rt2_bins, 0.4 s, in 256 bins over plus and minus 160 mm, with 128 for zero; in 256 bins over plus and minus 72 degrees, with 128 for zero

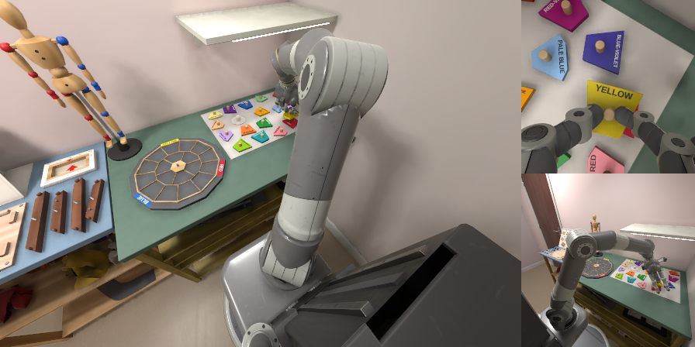R 576 -398 79, 22 -37 -90, -87 -50 0, 11, tips 0 -17 176, 30 111 168, 0 17 178, -30 111 167. Base. Camera 4 117 557, 52 -32 -79, -52 -85 0

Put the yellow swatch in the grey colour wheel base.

0 143 213 130 128 128 152 255 128 128 128 128 127 130 128 128 128 128 128 128 128 128 128
